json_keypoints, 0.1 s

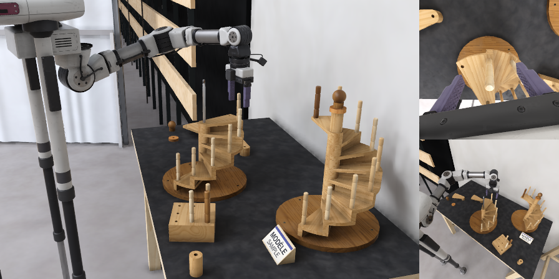R 703 -350 305, 1 0 -100, -6 -100 0, 88. Base. Camera -178 -1591 746, 49 80 -36, 85 -52 0
{"arm": {"points": [701.8, -350.4, 424.6, 705.8, -296.3, 304.7, 699.2, -404.5, 304.6]}, "base": [0.0, 0.0, 0.000]}

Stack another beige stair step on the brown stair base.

{"arm": {"points": [702.7, -347.7, 457.6, 706.3, -293.6, 337.7, 700.6, -401.9, 337.6]}, "base": [0.2, 0.1, 0.000]}
